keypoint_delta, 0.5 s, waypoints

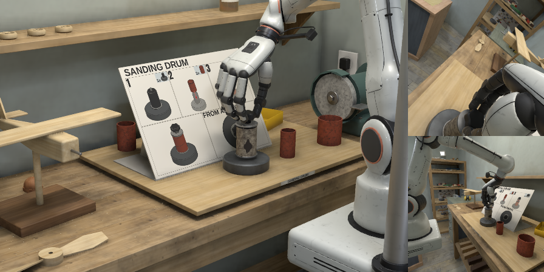R 116 484 1683, -2 100 1, -73 -1 -68, 33, tips 21 40 176, 30 93 177, 6 95 178, -18 90 172, -40 92 156. Base. Camera 660, 0 31 95, 100 0 0

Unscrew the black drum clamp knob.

R498501505485500491523500499t500524493i499487496m501491497r500500500l500501500 B500500500
